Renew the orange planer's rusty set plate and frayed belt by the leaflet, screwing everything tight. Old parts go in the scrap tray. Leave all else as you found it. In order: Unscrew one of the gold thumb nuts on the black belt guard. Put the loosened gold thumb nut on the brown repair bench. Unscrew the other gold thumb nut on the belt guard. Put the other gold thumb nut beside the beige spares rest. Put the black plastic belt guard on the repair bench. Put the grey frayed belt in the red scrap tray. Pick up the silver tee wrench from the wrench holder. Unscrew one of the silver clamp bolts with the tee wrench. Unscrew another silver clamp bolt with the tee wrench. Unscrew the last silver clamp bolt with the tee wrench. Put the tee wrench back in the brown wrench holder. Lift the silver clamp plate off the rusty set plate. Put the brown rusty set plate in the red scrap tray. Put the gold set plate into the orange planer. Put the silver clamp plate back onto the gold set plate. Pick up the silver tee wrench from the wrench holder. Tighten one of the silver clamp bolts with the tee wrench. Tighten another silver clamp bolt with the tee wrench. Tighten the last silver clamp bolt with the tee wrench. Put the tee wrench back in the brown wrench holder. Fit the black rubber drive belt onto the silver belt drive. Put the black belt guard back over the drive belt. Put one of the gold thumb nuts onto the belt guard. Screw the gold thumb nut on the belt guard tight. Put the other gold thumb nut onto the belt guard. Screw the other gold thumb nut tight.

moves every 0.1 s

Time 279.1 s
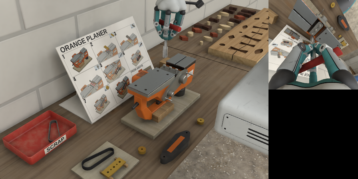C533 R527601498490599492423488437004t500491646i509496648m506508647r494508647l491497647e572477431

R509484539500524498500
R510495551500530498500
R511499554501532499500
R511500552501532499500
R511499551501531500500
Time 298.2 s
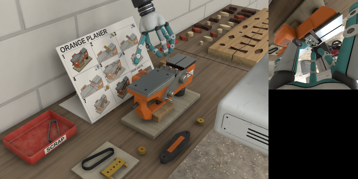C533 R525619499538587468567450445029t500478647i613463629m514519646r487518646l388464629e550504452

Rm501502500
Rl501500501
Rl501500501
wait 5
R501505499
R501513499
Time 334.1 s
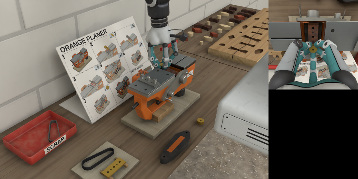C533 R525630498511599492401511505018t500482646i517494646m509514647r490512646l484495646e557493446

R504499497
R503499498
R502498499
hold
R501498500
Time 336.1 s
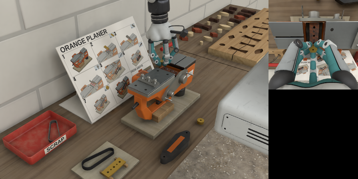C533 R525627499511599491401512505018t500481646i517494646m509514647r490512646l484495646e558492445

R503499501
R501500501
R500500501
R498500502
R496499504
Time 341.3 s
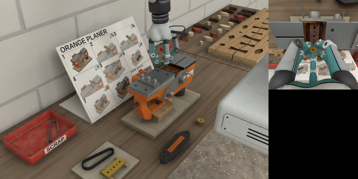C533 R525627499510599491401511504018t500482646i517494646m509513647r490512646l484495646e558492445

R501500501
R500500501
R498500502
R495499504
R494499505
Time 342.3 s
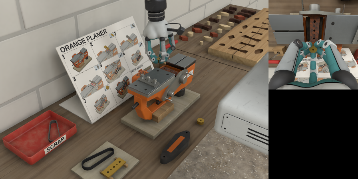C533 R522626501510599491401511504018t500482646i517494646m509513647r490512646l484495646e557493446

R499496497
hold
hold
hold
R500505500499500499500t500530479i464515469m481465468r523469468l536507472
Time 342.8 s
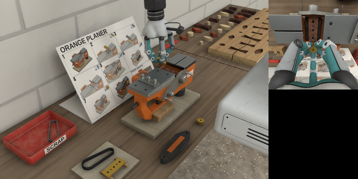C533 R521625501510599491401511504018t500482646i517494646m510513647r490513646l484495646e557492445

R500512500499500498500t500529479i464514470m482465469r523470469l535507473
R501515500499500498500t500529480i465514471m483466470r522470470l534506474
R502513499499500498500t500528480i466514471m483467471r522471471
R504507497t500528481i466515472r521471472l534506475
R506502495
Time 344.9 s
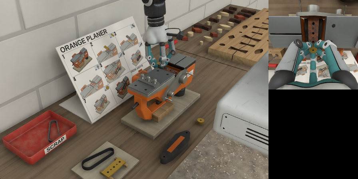C533 R523630500512599491401513505019t500483646i516495646m508515647r489514647l483496646e556494447

R506497495t500524484i467511474
R506497495
R506497495
R506497495
R505498496
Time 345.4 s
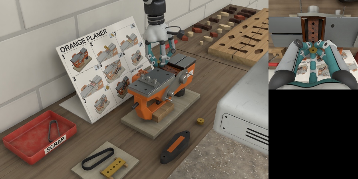C533 R523629500512599491401513505019t500483646i516496646m507515647r489514647l483496646e556494446

R505499496
R504499496
R504498497
hold
R505500498
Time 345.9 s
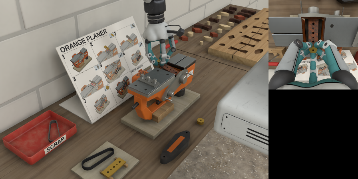C533 R523628500513599490401513504019t500483646i516496646m507515647r489513647l483496646e556494446

R506501499m482467471l534508473
R506501499
R506500499
hold
R504501498
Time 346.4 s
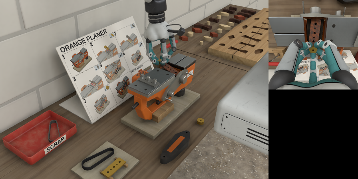C533 R524628501513599490401513504019t500483646i516495646m508515647r489513647l483496646e556494446

R503502498
R502502499
R500501500
R498500501
R497499503
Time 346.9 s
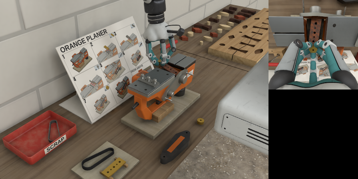C533 R523628501514598489401514504018t500482646i516494646m509514647r490513647l483496646e556495447

R496497502
R497495500
R498493498
R498493497i467513474l534507474
hold
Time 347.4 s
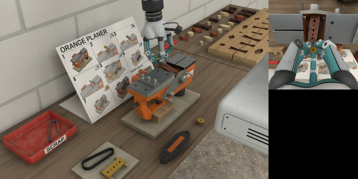C533 R521626501514598489401514504018t500482646i517494646m509514647r490513647l483496646e555495447

hold
hold
R501491499t500523485i469513475m481471474r520472474l532506476
R500483497t500521488i473512480m484473479r518475479l529505481
R498478488500497501500t500518489i475511482m485476481r516477481l526504483
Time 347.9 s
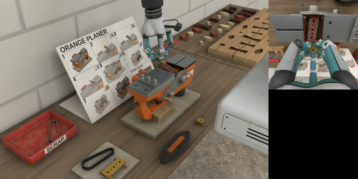C533 R521623501514599490401514504019t500482646i517495647m509514647r490513647l483495646e556493445

R496479476500493502500t500517490i477510484m487477483r515479483l524504485
R493487463500488503500t500516491i478510485m488479485r514481485l523504486
R491497453500485503500t500516492i479509486m489480486r514482486l522504487
R489502448500484504500t500515492i480509487m489480487r513482487l521504488
R489501447500484504500i481509487m490481487r513483487l520504488
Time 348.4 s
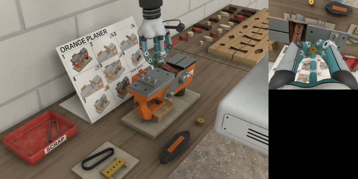C533 R517618484511599492402510486019t500481647i517495647m509514647r490513647l483494647e557483432

R490499447501484504500i481509488m490481488r513484488
R490499448501484504500t500515492m490482488
R489499448500483504500r512484488
R489500448500483504500
R490504449501484503500
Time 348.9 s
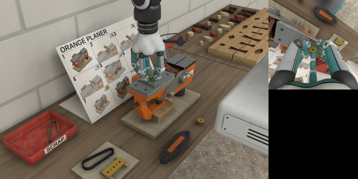C533 R511618456506600497410504456019t500481647i517495647m509514647r490513647l483494647e559476417

R491511451501485503500i481508488r512484489l519504489
R492523458501487503500
R493535466500489503500
R496544476500492502500
R498549485500495501500
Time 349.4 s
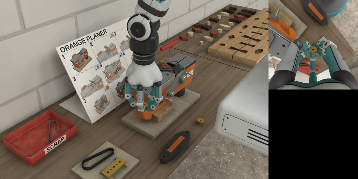C533 R505633432502600500424501435019t500481647i517494647m509514647r490513647l483494647e548480413

R499551489500497501500
R499551491500497502500
R500548492m491483489
R500543494500498501500
R501537497
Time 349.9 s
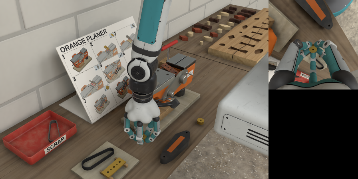C533 R504659427501600500428500431019t500481647i517494647m509514647r490513647l483494647e529498418

R501531499
R501521500
R501512500
Rr512485489
hold
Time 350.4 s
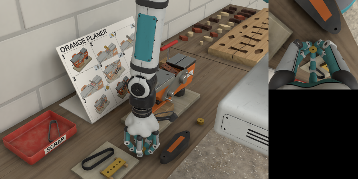C533 R504670427500600500428500431019t500481647i517494647m509514647r490513647l483494647e522507420

R502499500
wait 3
Rt500508496i490504495m495491495r506492495l510502495
Rt500501500i499500500m500499500r500499500l501500500
R501500500t500499500i501500500m500501500r500501500l499500500
hold
Rt500499499i500500499m500500499r500500499l500500499
Ri501500499m501500499r499501499l499499499
Rt500495499i505499499m503504499r497504499l496498499
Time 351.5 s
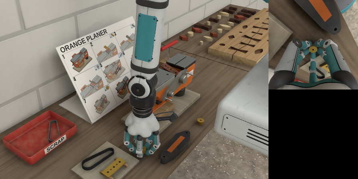C533 R504670427500600500428500431024t500478647i519493647m510516647r488515647l481494647e522507420

Rt500492499i508498499m507508499r494509499l492497499
Rt500494500i506498500m506506500r496507500l494498500
Rt500498501
Rm501500501r500501501
Rt500501500
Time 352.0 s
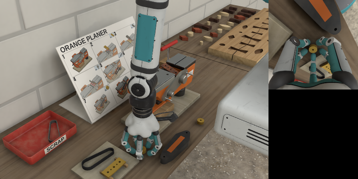C533 R504670427500600500428500431039t500472647i526491646m516522647r484522647l474492646e522507420

R501496500
R501491500
R501484500m500500499
R501477501
R502476500
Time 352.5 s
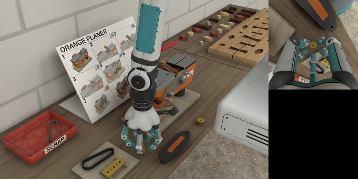C533 R504663427500600500428500431038t500473646i526491646m516522646r484522647l474492646e526502419

R502481500
R501489500
hold
hold
R501499500
hold
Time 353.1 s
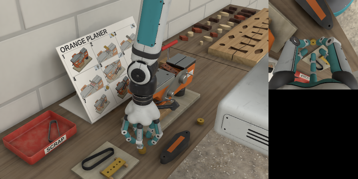C533 R504659427500600500428500431039t500473646i526491646m516522646r484522647l474492646e529498417

R501494500
R501486501
R504474505499496500500
R510461511497490499500
R516453518495485498500
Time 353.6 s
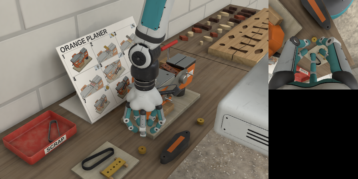C533 R506649429501600498433499426039t500473646i526491646m516522646r484522647l474492646e537490417

R519451522493482498500
R520452524493480498500
R520453525493479498500
R520453525492478499500
R520452525492478499500
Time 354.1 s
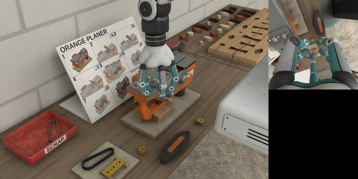C533 R517621442506599485467488406039t500473646i526491646m516522646r484522647l474492646e558476417

R521453526492484498500
R521454528493493497500
R517461529495509493500
R513471530498529488500
R509482528502543484500
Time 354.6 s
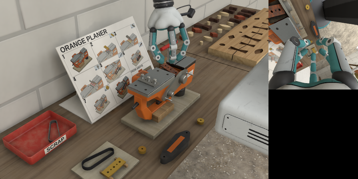C533 R525601457514596475450485415039t500473646i526491646m516522646r484522647l474492646e569472417

R505491523505548483500
R503497519507549482500
R502500517508550482500
R501501516509550483500
R501501515510549483500
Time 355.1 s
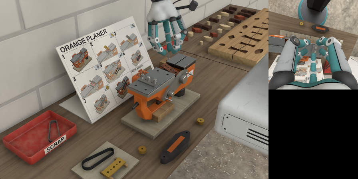C533 R526600467520594473402518489039t500473646i526491646m516522646r484522647l474492646e566476424

R501501515510549483500
R500502516511549483500
R501502515511549483500
R501502515512549482500
R500501515512549482500
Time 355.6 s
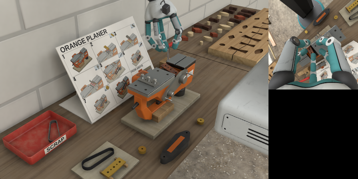C533 R526601475525592471442538572039t500473646i526491646m516522646r484522647l474492646e562480430

R500502515513549483500
R501502515514548483500
R501501515514548482500
R501501515514548482500
R500502515515548482500
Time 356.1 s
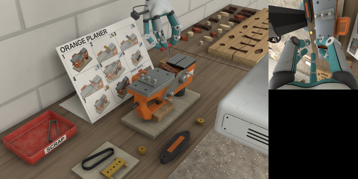C533 R526602483529591470533519592039t500473646i526491646m516522646r484522647l474492646e559485436

R500502515515548481500
R501501515516547481500
R501502515517547482500
R501502515517547482500
R500501515517547481500
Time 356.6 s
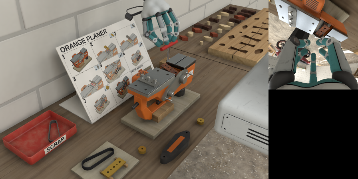C533 R525603492534589469592476532039t500473646i526491646m516522646r484522647l474492646e555491442

R500502515518546481500
R500504514519546481500
R501510513518543482500
R501519512516538484500
R501525509512528489500
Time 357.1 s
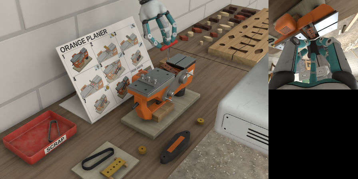C533 R525609499539587469572450452039t500473646i526491646m516522646r484522647l474492646e552499449

R501524504506514495500
R501517500
hold
R501501499
hold
hold
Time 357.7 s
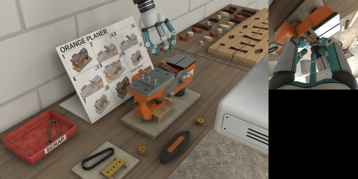C533 R525616500538587468568450446039t500473646i526491646m516522646r484522647l474492646e550503451

Rt500505500i503499499m498498500r501498499l497499499
Ri508498502l492498502
Rr501498500
Ri508498502l493498502
Ri508497502l492497502
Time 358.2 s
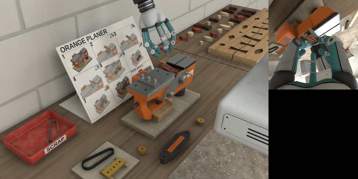C533 R525616500538587469568450446032t500478646i535489648m514520646r485520647l466489648e550503451

Ri508497502l492497502
Ri508497501l492497501
Ri508497501l492497501
Ri508497501l492497501
Ri508497501l492497501
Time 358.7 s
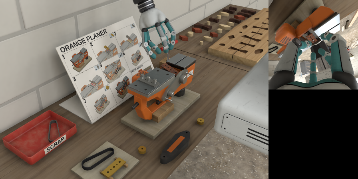C533 R525616500538587469568450446032t500478646i547485650m514520646r485520647l454485650e550503451

Ri508498500l492498500
Ri508498500l492498500
R501500500i508498500l492498500
R501505500i508497500l492497500
R501511500i508497500l492497500
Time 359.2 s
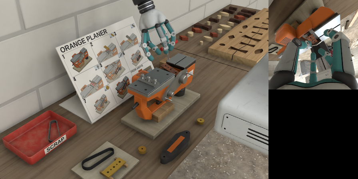C533 R525617500538587469568450446032t500478646i557482651m514520646r485520647l443482650e550503452

R502519500i508497499l492497499
R502524500i508497499l492497499
R502523499i508497499l492497499
R502517499i508497499l492497499
R503511498i508498498l492498498
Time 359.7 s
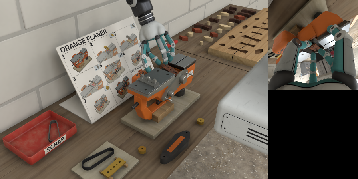C533 R526628500538587468568450446032t500478646i570477649m514520646r485520647l431477649e548509455

R504507497500500500500i508498498l492498498
R505503496i508498498l492498498
R506502495500500499500i508497498l492497498
Ri508497497l492498497
R503502496501500499500i508497497l492498497
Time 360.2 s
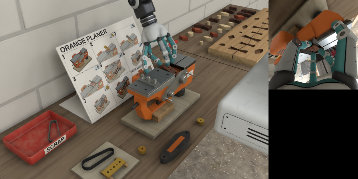C533 R527629499538587468567450445032t500478646i582473646m514520646r485520647l420473645e549509455

R502501497i508498497l492499497
Ri508498497l492499497
Ri508498496l492499496
R502497498i508497496l492499496
R503495497i507497496l493497496
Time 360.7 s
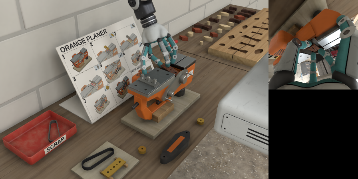C533 R528629498538587468567450445032t500477647i594470641m514520646r485520647l408472640e549508455

R503494497i507497496l493497496
R503494497i507498496l493496496
R503494497t500501500i507498496l494497497
R503494497t500502500i507498495l495498497
R503493497i507498495l496499498
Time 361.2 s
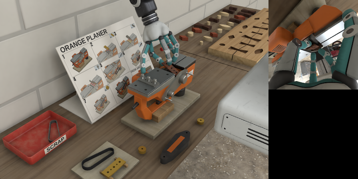C533 R529626497538587468567450445032t500478647i604466635m514520646r485520647l399467635e550506453

R503493497i506498495l496499498
R503494496
R503495496t500499499i503499497l497499498
R503494496i502499498l497499498
R504494496t500499500i502499499
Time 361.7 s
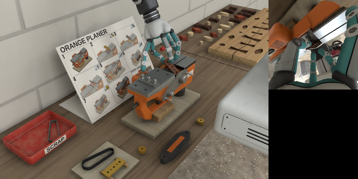C533 R530624495538587468567450445032t500478646i607465632m514520646r485520647l395466633e551503452

R504494496
R504495496i502499499l498499499
R504495496i502499498
R504495496l498499499
R504495496l498499498
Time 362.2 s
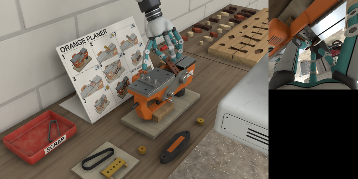C533 R532621493538587469567450445032t500477647i610464630m514520646r485520647l392465632e552500450

R504496496l497499498
R504496496i502500499
R504496496
R503497497l499500499
hold
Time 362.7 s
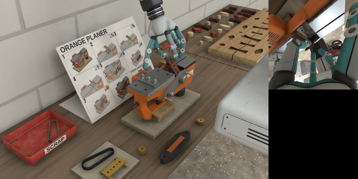C533 R533619492538587469567450445032t500477647i612464629m514520646r485520647l389464630e553498449

hold
Rt500505500m498497500r502497500
hold
Rt500505500r502497500
Rt500506500m498497500r502497500
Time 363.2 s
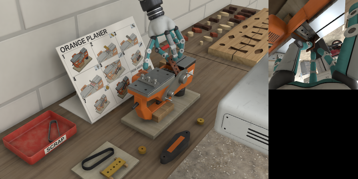C533 R533620492538587468567450445024t500482647i612464629m512517646r487517647l389464630e553498449

Rt500506500m498497500r502497500
Rt500506499m498497500r502497500
Rt500506499m498497500r502497500
Rt500507498m498497500r502497500
Rt500507498m498497500r502497500
